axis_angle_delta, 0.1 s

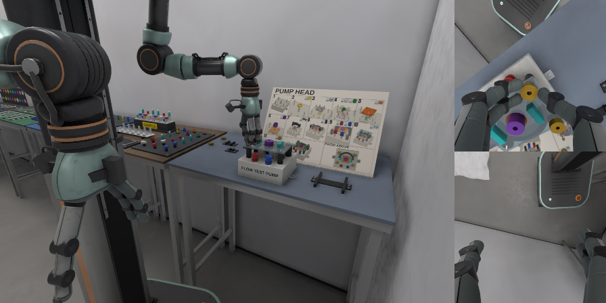R 182 -290 137, 0 0 -100, 0 100 0, 126, tips 0 -75 146, 12 74 147, -12 74 147. L 300 258 123, 0 0 -100, -56 83 0, 19, tips 0 19 143, 12 -18 145, -12 -18 146. Base. Camera 412 -512 374, -22 91 -35, 97 23 -2

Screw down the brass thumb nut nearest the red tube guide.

left position: -0.1 0.0 0.0; rotation: 0.00 0.00 1.00 25.5; gripper: 1.9; thumb: 0.0 0.2 0.1; index: 0.0 0.1 0.0; middle: 0.0 0.1 0.0
